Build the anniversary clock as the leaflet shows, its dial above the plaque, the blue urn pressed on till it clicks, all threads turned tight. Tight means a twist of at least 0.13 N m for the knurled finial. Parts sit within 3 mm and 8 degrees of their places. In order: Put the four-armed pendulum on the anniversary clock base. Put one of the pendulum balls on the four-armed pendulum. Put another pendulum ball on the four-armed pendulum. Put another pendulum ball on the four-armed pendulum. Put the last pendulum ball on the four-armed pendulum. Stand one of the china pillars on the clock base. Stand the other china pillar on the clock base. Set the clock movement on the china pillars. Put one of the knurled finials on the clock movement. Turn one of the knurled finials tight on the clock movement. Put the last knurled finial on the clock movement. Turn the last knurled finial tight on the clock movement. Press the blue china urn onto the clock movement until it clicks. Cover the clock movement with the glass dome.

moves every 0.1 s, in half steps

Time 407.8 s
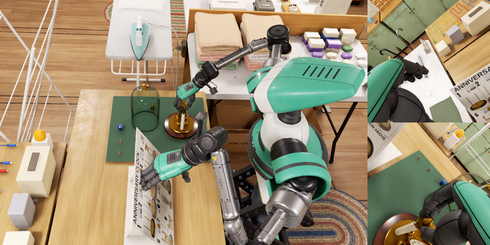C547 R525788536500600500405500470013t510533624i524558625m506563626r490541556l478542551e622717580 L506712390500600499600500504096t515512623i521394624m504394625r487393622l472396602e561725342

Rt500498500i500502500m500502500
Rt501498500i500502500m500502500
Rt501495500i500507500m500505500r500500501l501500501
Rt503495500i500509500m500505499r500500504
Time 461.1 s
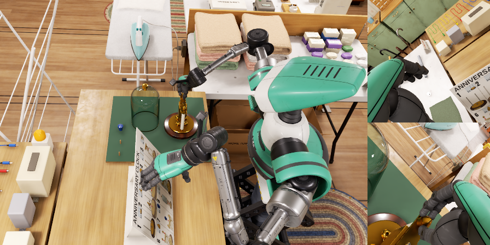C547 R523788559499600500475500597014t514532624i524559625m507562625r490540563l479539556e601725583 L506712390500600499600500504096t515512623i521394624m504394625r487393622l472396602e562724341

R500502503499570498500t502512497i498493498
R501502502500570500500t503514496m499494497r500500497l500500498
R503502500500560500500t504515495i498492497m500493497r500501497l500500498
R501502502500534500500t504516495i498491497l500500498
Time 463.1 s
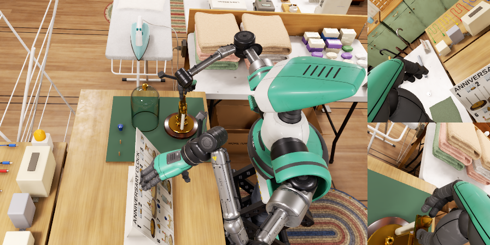C547 R522788559499600500522500598027t515526624i524568626m506568625r490539563l479539558e587728582 L506712390500600499600500504096t515512623i521394624m504394625r487393622l472396602e562724341

R502502503500442500500r500500502l500500501
R504502502500408500500t500504500i500494499m500496500r500501502
R504502502500394500500
R504500502501408502500t500504500i500494500m500496500e595484499
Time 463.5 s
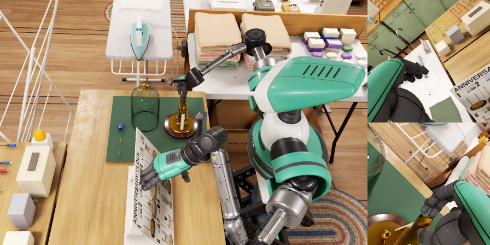C547 R522788559500600499465501594021t515528624i524564625m506565625r490540566l478539559e602725583 L506712390500600499600500504096t515512623i521394624m504394625r487393622l472396602e562724342

R504500502501450502500t500504500i500496500m500495500
Rt500504500i500496500
R500504503498498501500t500504500i500499500m500495500
R500504503498510501500t500501500i500499500m501500500
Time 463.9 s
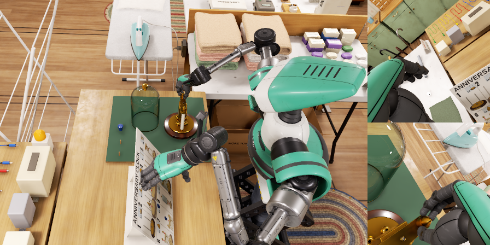C547 R523788559500600500445500584016t515530625i524561626m506561625r490540566l478539559e609724583 L506712390500600499600500504096t515512623i521394624m504394625r487393622l472396602e562724342

R501504502500538500500t501508498i499497499m500498499r500500499
R501504502500562500500t502515495i499493498m500495497r500500497l501500497
R500504503500570500500t503518494i498491497m499492496
R500504503500572500500r500500497
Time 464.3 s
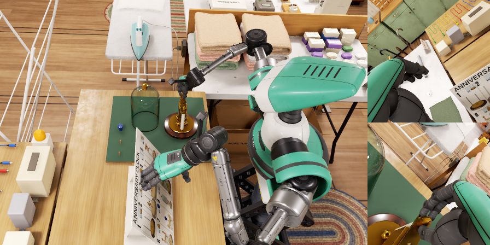C547 R523788559499600500480500598013t514532624i524560625m506561625r490540563l479539557e598726583 L506712390500600499600500504096t515512623i521394624m504394625r487393622l472396602e562724341

R501502502500572500500m500491497r500500497l501501498
R501502502499562498500l501501498
R501502502499534498500t505516495i498491497r500500497l500500498
Rr500500497l500500498
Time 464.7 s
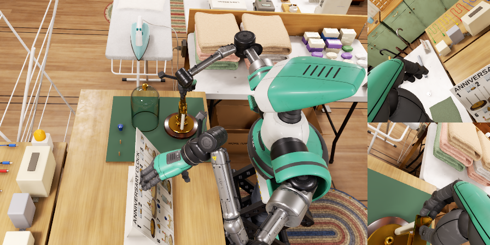C547 R523788559500600499522501598013t513533624i524560625m507561625r491540561l479540555e587728582 L506712390500600499600500504096t515512623i521394624m504394625r487393622l472396602e562724342

hold
Rr500501497l500501498
Rt503510497i499495498m499494497r500500499l500500499
Rt500502500i500499500m500499500r500500501l500500501
Rt500499500i500501500m500501500
Rt500498500i500501500m500502500
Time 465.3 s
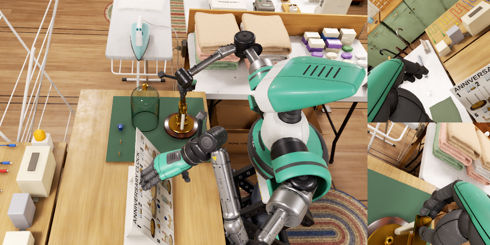C547 R523788559500600499522501598016t512531624i524562626m507563626r491540559l479540554e587728582 L506712390500600499600500504096t515512623i521394624m504394625r487393622l472396602e562724342

Rt500498500i500502500m500502500
Rt500498500i500502500m500502500
Rt501495500i499506500m500505500r500500502l500500501
Rt502496500r500500503l500500502
Rr500500504
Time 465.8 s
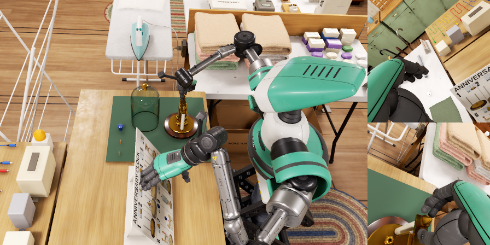C547 R523788559500600499522501598026t514526624i523567626m506568626r491540561l479540555e587728582 L506712390500600499600500504096t515512623i521394624m504394625r487393622l472396602e562724341

Rm500501500r499500504l500500502
Rl500500502
Rr500500502
R502504503500484500500r500500502l500500502
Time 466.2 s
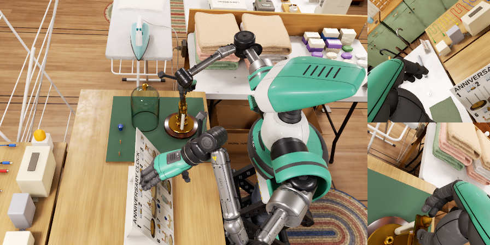C547 R523788559500600499520501598027t514526624i523568626m506568626r490540565l478540557e587728582 L506712390500600499600500504096t515512623i521394624m504394625r487393622l472396602e562724341

R502504503500442500500t501500500
R502502503500408500500t501504500i500495500m500495500l501499502
R504500502501396502500i500494500m500494500
R504500502501408502500t500504500i500494500m500494500e599484501
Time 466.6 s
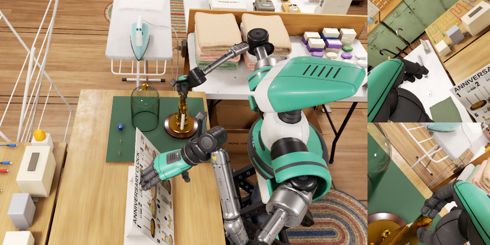C547 R523788559500600500457500590020t515529624i523564626m506564626r490540566l479539559e602725583 L506712390500600499600500504096t515512623i521394624m504394625r487393622l472396602e562724342

R502500503501448502500t500504500i500494499m500494499
Rt500499500i500494500m500494500
Ri500498500m500495500
R501504502498512501500t500505499i500498499m500499499r500500499
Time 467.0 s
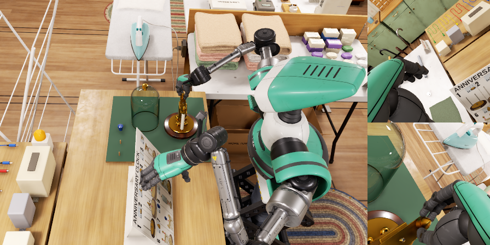C547 R523788559500600500446499584017t515528624i524560626m506559626r490540566l479539560e609724583 L506712390500600499600500504096t515512623i521394624m504394625r487393622l472396602e562724342

R503504500497538500500t501514497i499497498m500497498r500500497l500500498
R502504499497562500500t502520494i499493497m499494496
R500502500500570500500m499492496r500500497l501500497
R501502502502572499500t504517495i499491498m499490496r500500497
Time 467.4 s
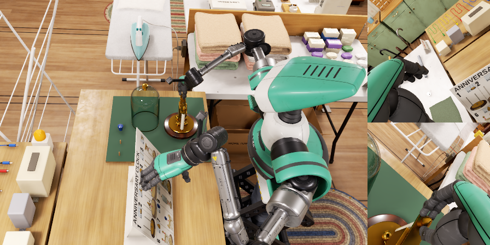C547 R523788559499600499487501599013t512532624i524559625m506562626r490540563l479539557e598726583 L506712390500600499600500504096t515512623i521394624m504394625r487393622l472396602e562724341

R501504502502572499500t506516495m499488495r500500497l501501497
R501502502500560500500t506511497i499495498m500490496r500500497
R503502500500532500500t507512497m500489496r500500497l500500498
Rt507513496i498495498m500489495r500501497l500500498
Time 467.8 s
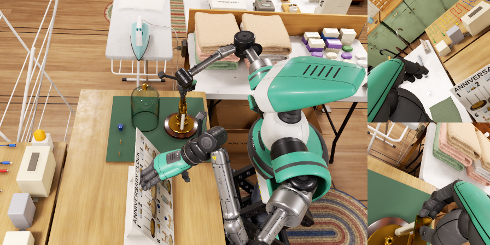C547 R523788559500600500521500598012t512533624i524558625m507562626r490540560l479540554e587728582 L506712390500600499600500504096t515512623i521394624m504394625r487393622l472396602e562724341

Rt508515496i498494498m499488495l500500498
Rm499487494r500501498l500501498
Rt504509498i499496499m500492497r500500499l500500499
Rt500501500i500499500m500499500r500499501l500500501
Rt500499500i500501500m500501500
Rt500498500i500501500m500502500r500500501
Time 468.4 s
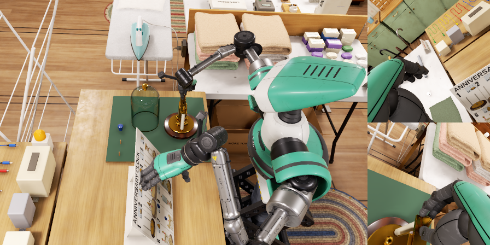C547 R523788559500600500521500598014t512532624i525559625m507563627r490540559l479540553e587728582 L506712390500600499600500504096t515512623i521394624m504394625r487393622l472396602e562724341

Rt500498499i500502499m500502499
R502504503t500497500i500502500m500502500
Rt501495500i500507500m500505499r500500502l500500502
Rt502496500i499508500l501498503
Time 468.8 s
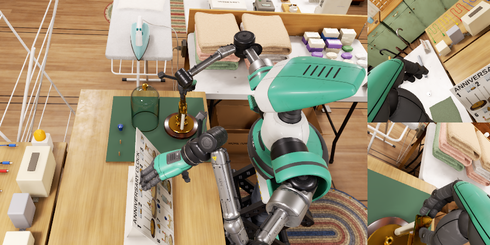C547 R523788559500600500521500598021t512529624i525563625m507566626r491540559l479540554e587728582 L506712390500600499600500504096t515512623i521394624m504394625r487393622l472396602e562724341

Rt502497500i499505500m500502499
Rt502499501r500500502l501499503
Rl500500502
Rr500500502
R501502502498484501500r500500502l500500501
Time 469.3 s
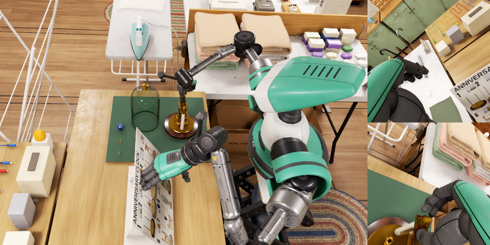C547 R523788559500600500522500598027t515526625i524568625m507568625r491540563l479538558e587728582 L506712390500600499600500504096t515512623i521394624m504394625r487393622l472396602e562724341

R501502502498444501500l500500501
R502502503500408500500t500505500i500496500m500496500r499500503l500501502
R505502504500394500500t500506499m500495500
R504500502501408502500i500496500e595484499
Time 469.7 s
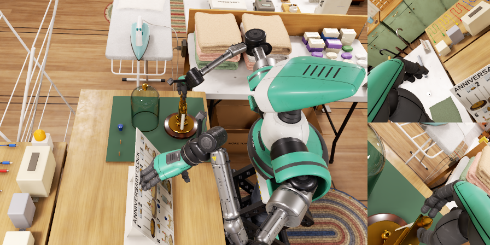C547 R522788559500600499474501597023t515528625i524566625m507566625r490540565l479539559e602725583 L506712390500600499600500504096t515512623i521394624m504394625r487393622l472396602e562724342

R501500502501450502500t500500499i500496500m500495500
Rt500499500i500496500m500495500
R500502503i500496500m500495500
R501502502498510501500t500499500i500495500m500501500
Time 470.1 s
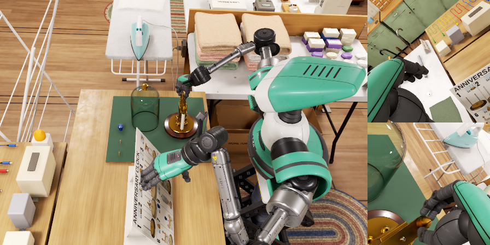C547 R523788559500600500445500584017t515529624i524561625m507561626r490540566l479539560e609724583 L506712390500600499600500504096t515512623i521394624m504394625r487393622l472396602e562724341

R501502502498538501500i500495500
R501502502500562500500t500503499i499499499m500498499
R501504502500570500500t501509498i499497498m499493498r500501498l500500498
R503504500500572500500t501514497i498495498m499491498r500500497l501500497
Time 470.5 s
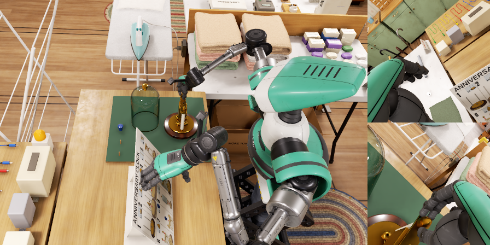C547 R522788559499600499481500598016t514530624i524559625m507561625r490540566l478539560e598726583 L506712390500600499600500504096t515512623i521394624m504394625r487393622l472396602e562724341

R503502500500572500500t502511498m499493498
R503502500499560498500t502511497m500492496r500500497l501501497
R503504500499532498500t504511497i499495498m500489495r500500497
Rt504513496i499494497m500488494l500500498
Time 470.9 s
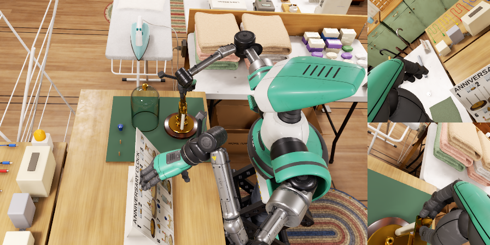C547 R522788559500600499522501598013t512532624i524558625m507562626r490540562l479540556e587728582 L506712390500600499600500504096t515512623i521394624m504394625r487393622l472396602e562724341

R504504499500500500500t505514496i499494498r500500497l500500498
Ri499495498l500500498
Rt503508498i499497499m499492497
Rt500501500i500499500m500499500r500500501l500500501
Rt500499500i500501500m500501500
Rt500498500i500501500m500501500r500500502
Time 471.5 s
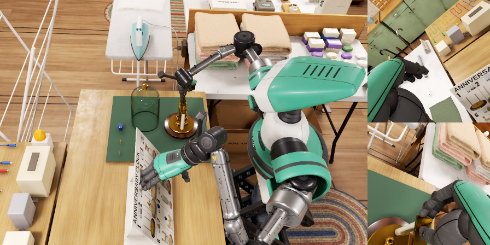C547 R522788559500600500522500597015t512531624i525558625m507564627r490540560l478540555e587728582 L506712390500600499600500504096t515512623i521394624m504394625r487393622l472396602e562724341

Rt500498500i499502500m500501500
Rt500497500i499502500m500502500
Rt501495500i500507500m500506499r500500502l501500501
R502502503i500508500m499505499l500500502
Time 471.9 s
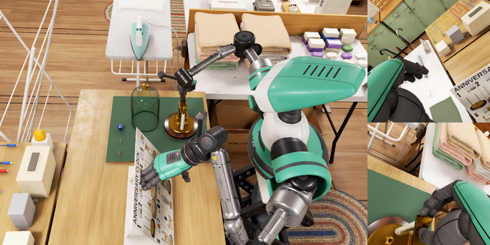C547 R523788559500600500522500598021t512528624i524562625m507566626r490540561l478540555e587728582 L506712390500600499600500504096t515512623i521394624m504394625r487393622l472396602e562724341

Rt502497501i499509500m499503499r500500502
Ri499503500m499500499r500500502l500500502
Rr500500502
R501502502t501500500m500499500r500500502
Rr500500502l500500501
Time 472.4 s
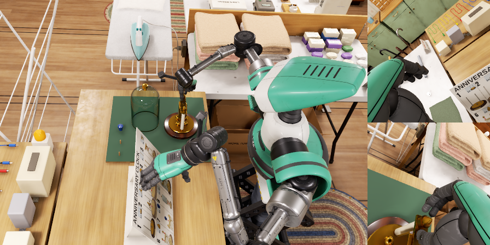C547 R523788559500600500522500598028t515525624i523569625m506569625r490540565l478540558e587728582 L506712390500600499600500504096t515512623i521394624m504394625r487393622l472396602e562724341

hold
hold
R501502502500456500500t500502500i500501500l501499501
R501502502500412500500t500503500i501499500m500497500
R505502504500394500500t500505500i501496500m500495500
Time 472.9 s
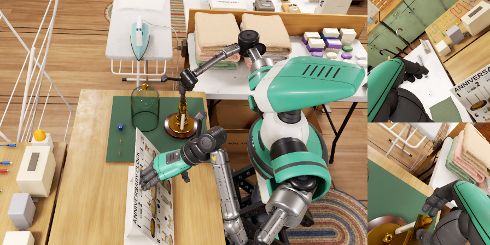C547 R522788559500600499491501600027t515527624i523569625m506568625r490540566l479539559e594727583 L506712390500600499600500504096t515512623i521394624m504394625r487393622l472396602e562724342

R505502504501398502500t500505500i500496500m500495500e610482503
R502500503501436502500t500505500i500496500m500495500
R501500502500476503500t500499500i500496500m500495500
Ri500496500m500495500
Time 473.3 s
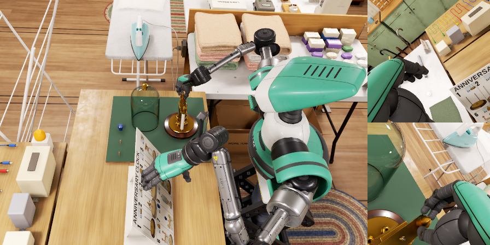C547 R523788559500600500445500584018t515530625i524564625m506562625r490540566l479539559e609724583 L506711390500600499600500504096t515512623i521394624m504394625r487393622l472396602e562724342

Ri500496501m500499500
Ri500496501m500501500
R501502502500506500500i500495500
R501504502500530500500i500493500
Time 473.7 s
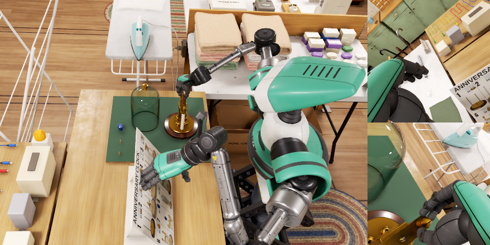C547 R523788559499600500446500584017t515528625i524560626m506562626r490540566l479539559e609724583 L506711390500600499600500504096t515512623i521394624m504394625r487393622l472396602e562724342

R501504502499556498500t500505499i499496499m500497499
R501504502499568498500t501509498i499495498m500495498r500501498l500500498
R503504500500572500500t501513497i498494497m500493498r500500497
R503502500500572500500t502513496i498493497m500493497l501500497
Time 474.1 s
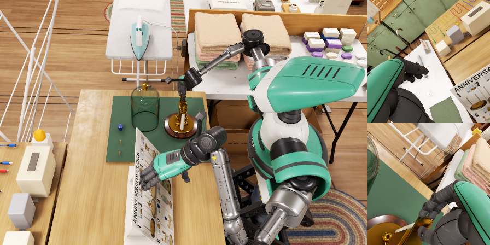C547 R522788559499600500490500600013t514531624i524557626m507561626r490540564l479539558e595727583 L506712390500600499600500504096t515512623i521394624m504394625r487393622l472396602e562724342

R504502499499566498500m499492497r500500497
R506502501499540498500t503512496m499490495r500500497l501501497
R506502501502514499500t504513496i498493497m499488495r500500497
Rt505514496r500500497l500500498
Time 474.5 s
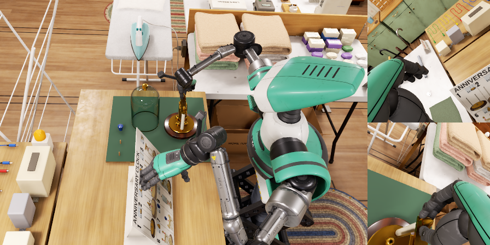C547 R522788559500600500522500598012t513532623i524556625m507562626r490540561l479540555e587728582 L506712390500600499600500504096t515512623i521394624m504394625r487393622l472396602e562724342

Rr500500497l500500498
Rt504511497i499495498m499491496
R504502499497500500500t501504499i500498499m499497499r500500501l500501500
Rt500499500i500501500m500501500l500500501
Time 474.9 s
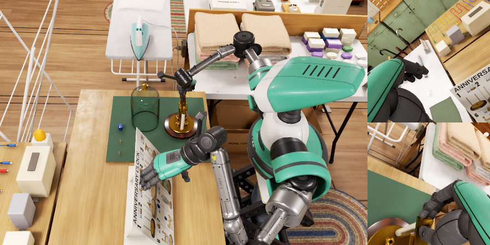C547 R522788559500600500522500598013t513532624i524557625m507563626r490540559l479540553e587728582 L506712390500600499600500504096t515512623i521394624m504394625r487393622l472396602e562724342

Rt500498500i500501500m500501500
R506502501t500498500i499501500m500501500
Rt500497500i499502500m500502500
Rt500495500i500506499m500505499r500500501l501500501
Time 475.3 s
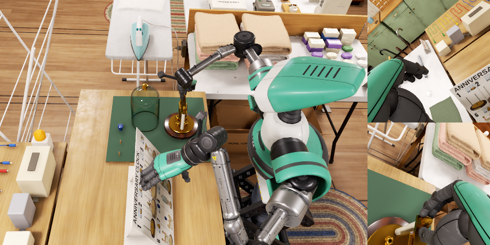C547 R523788559500600500522500597018t513530624i524560626m507565626r490540560l479540554e587728582 L506712390500600499600500504096t515512623i521394624m504394625r487393622l472396602e562724342

Rt501496500i500509499m500504499r500500502l500500503
Ri500509499m499502499
Rt502499501i500505501r500500502l500500503
Ri500501501r500500502
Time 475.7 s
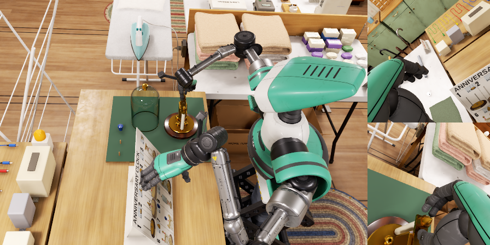C547 R523788559500600499522501598028t513526624i524569624m507569625r490540562l479540557e587728582 L506712390500600499600500504096t515512623i521394624m504394625r487393622l472396602e562724342

Ri500499501r500500502l500500502
Rr500500502
R504504502i500499500
R504504502500494500500r500500502l500499501
R504504502500460500500
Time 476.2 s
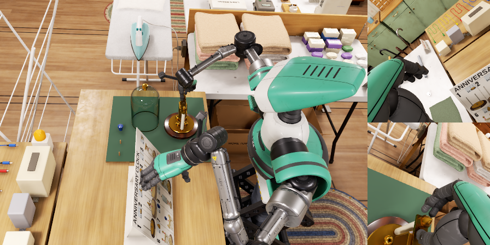C547 R523788559500600499517501599028t515525625i524568626m506568625r491540566l478539559e588728582 L506712390500600499600500504096t515512623i521394624m504394625r487393622l472396602e562724342

R502504503500422500500t500503500i500496500m500498500
R504502502501406502500t500506500i500494500m500495500
R504500502500410503500i500494500e596484503
R502500503498442501500t500505500i500494500m500495500
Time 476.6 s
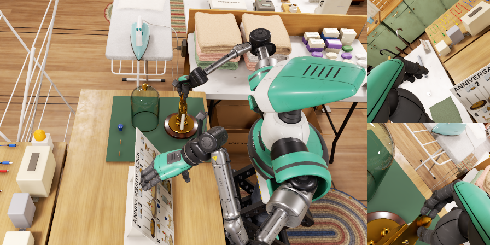C547 R523788559500600500455500589018t515530625i524563626m506564625r490540566l478539560e604725583 L506711390500600499600500504096t515512623i521394624m504394625r487393622l472396602e562724342

R501502502500478500500i500494500m500495500
Rt500500499i500499499m500495500
R501502502500504500500m500495500
R501502502498528501500t501507498i499495498m500499499r500501499
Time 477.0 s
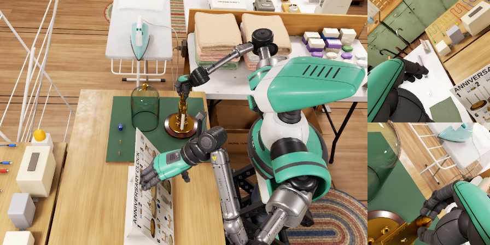C547 R523788559500600500454500589016t515530624i524562625m506560626r490540566l478539560e607725583 L506712390500600499600500504096t515512623i521394624m504394625r487393622l472396602e562724342

R501502502498552501500t502515496i499491498m500496497r500500498l501501498
R501502502500564500500t502519495i498489498m500494497r500500497
R501502502500566500500t503519495i498489497m500493497r500500497l501501497
R501502502500564500500t505519494m499492496r500500497
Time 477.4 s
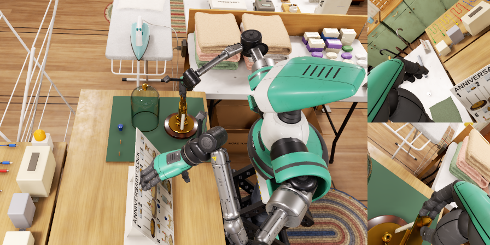C547 R523788559499600499499501600013t510533624i525559626m507561625r491540563l479540557e594727583 L506712390500600499600500504096t515512623i521394624m504394625r487393622l472396602e562724342

R503504500500560500500t508520494i497489496m499491496r500500497l500500498
R504504502500538500500t511521493i497489496m499489495r500500497l500500498
R504502502499514498500l500500498
Rt512521493r500500497l500501498
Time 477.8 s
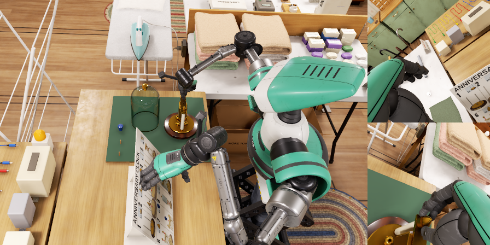C547 R523788559500600499522501598012t509533624i525559626m506561625r491540560l479540555e588728582 L506712390500600499600500504096t515512623i521394624m504394625r487393622l472396602e562724342

Rl500501498
R501502502500500500500t510516495i498491497m500492497
Rt503506499i499497499m500497499r500500501l500499500
Rt500499500i500501500m500501500l500499501
Rt500499500m500501500
Rt500498500i500502500m500502500
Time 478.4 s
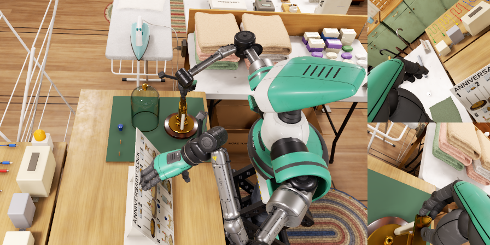C547 R523788559500600500522500598016t509531624i525560626m506563625r491540560l478540554e587728582 L506712390500600499600500504096t515512623i521394624m504394625r487393622l472396602e562724342

Rt501498500i500502500m500502500
Rt502495500i500507500m500506500r500500501l500500501
Rt504494500i499508499m500506500r500500503l500500503
Rt504496500i499506499m500504500r499501503
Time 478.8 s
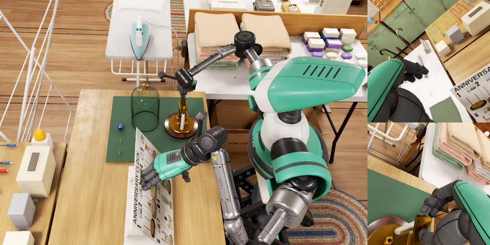C547 R523788559500600500522500598027t512526624i525567625m506568625r491540561l478540556e587728582 L506712390500600499600500504096t515512623i521394624m504394625r487393622l472396602e562724342

Rm500501500r499501503l500500503
Rt502500500r499501503
Rr500500502l500500502
Rt501500500r500500502
hold
Rr500500501l501499501
hold
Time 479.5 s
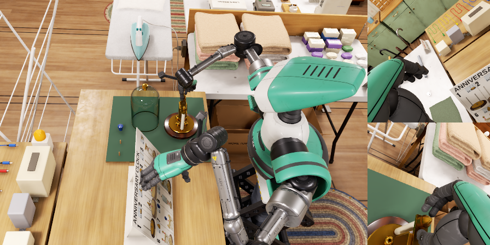C547 R523788559500600500522500598028t514525624i524569625m506569625r490540566l478539559e587728582 L506712390500600499600500504096t515512623i521394624m504394625r487393622l472396602e562724342

hold
R502482499
R502460496t501498500i500501500m500502500
R499460496t501495500i500504500m500505500e496488501
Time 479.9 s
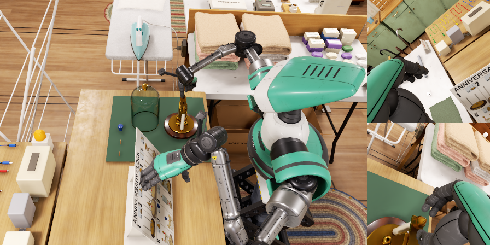C547 R523783558500600500522500598030t515525624i524569625m506570625r490540566l479539560e587728582 L506712390500600499600500504096t515512623i521394624m504394625r487393622l472396602e562724342

R497472495e492478499 Le502496496
R493480497500498500500m500503500e490474497 Le500498497
R492482499e492478499 Le499502498
R492482499e490484500
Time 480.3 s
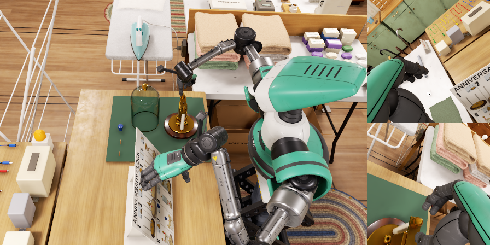C547 R521777557500600500521500598037t515521624i524573625m506573625r490540566l479539560e586723581 L506712390500600499600500504096t515512623i521394624m504394625r487393622l472396602e562724341

R493482497500498500500e493484497 Le499498498
R485476496500496500500e487476495
R455460488498492501500e460464484
R425448480499486498500
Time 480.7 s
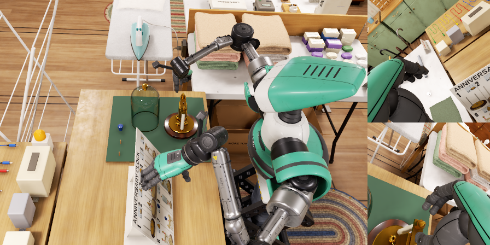C547 R514770555500600500516500599038t515521624i524573625m506573625r490540566l479539560e581718580 L506711390500600499600500504096t515512623i521394624m504394625r487393622l472396602e562724341

R408448477499482498500
R402452476500480500500
R399458476500478500500
R397466475500476500500e434462449
